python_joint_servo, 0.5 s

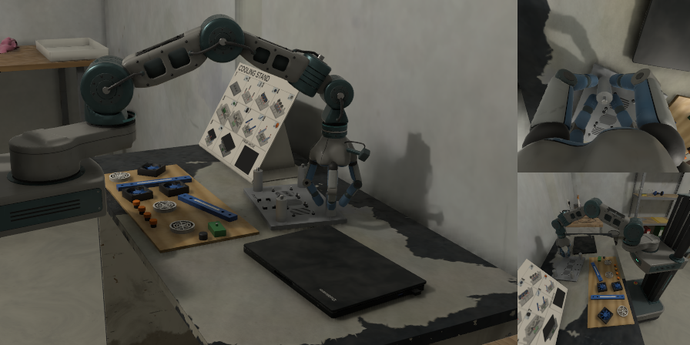R joints -13 39 61 62 0 58 -168, 678 -183 56, 0 0 -100, -79 62 0, 35, tips 0 -27 158, 27 0 157, 0 27 158, -26 0 157. Torso joints 572. Base. Camera -310 -1392 641, 51 80 -32, 84 -54 1
arm.servo_j([-0.229, 0.676, 1.058, 1.080, 0.009, 1.006, -2.930])
arm.gripper.move(0.035)
arm.move_thumb(0.000, -0.027, 0.158)
arm.move_index(0.027, 0.000, 0.157)
arm.move_middle(0.000, 0.027, 0.158)
arm.move_ring(-0.026, 0.000, 0.157)
torso.move(0.572)
base.move(0.000, 0.000, 0.000)

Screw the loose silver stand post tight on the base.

arm.servo_j([-0.257, 0.712, 1.074, 1.049, 0.007, 1.022, -2.400])
arm.gripper.move(0.007)
arm.move_thumb(0.000, -0.015, 0.154)
arm.move_index(0.013, 0.000, 0.153)
arm.move_middle(0.000, 0.011, 0.153)
arm.move_ring(-0.013, 0.000, 0.153)
